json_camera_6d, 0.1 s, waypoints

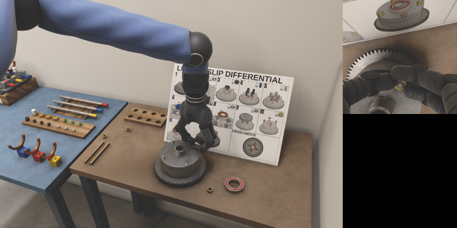R 83 105 974, 5 82 57, 80 31 -51, 0, tips 0 -15 159, 15 -2 155, -15 17 161. Base. Camera 1524, -6 -82 -57
{"arm": {"position": [0.083, 0.105, 0.974], "rotation": [0.593, -0.487, 0.641, 0.804, 0.308, -0.509], "gripper": 0.000, "thumb": [0.000, -0.015, 0.159], "index": [0.015, -0.002, 0.155], "middle": [-0.015, 0.017, 0.161]}, "base": [0.000, 0.000, 0.000]}

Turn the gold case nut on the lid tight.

{"arm": {"position": [0.085, 0.107, 0.971], "rotation": [0.763, -0.405, 0.504, 0.644, 0.408, -0.647], "gripper": 0.000, "thumb": [0.000, 0.003, 0.147], "index": [0.015, -0.005, 0.152], "middle": [-0.015, -0.003, 0.151]}, "base": [0.000, 0.000, 0.000]}
